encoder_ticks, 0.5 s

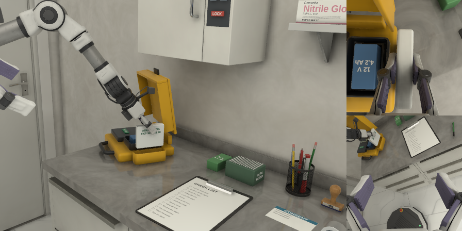R joints 170 39 117 30 -27 116, 544 -274 1317, 53 66 -54, 52 -75 -41, 96. L joints 119 9 83 83 12 105, 748 369 1039, 57 23 -79, 37 -93 0, 22. Torso joints 778. Camera 790 -852 1446, 3 96 -28, 100 -2 4
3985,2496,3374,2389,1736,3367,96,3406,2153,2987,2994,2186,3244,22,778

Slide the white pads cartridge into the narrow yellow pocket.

3986,2497,3374,2388,1737,3368,96,3347,2151,2965,2822,2186,3423,13,778
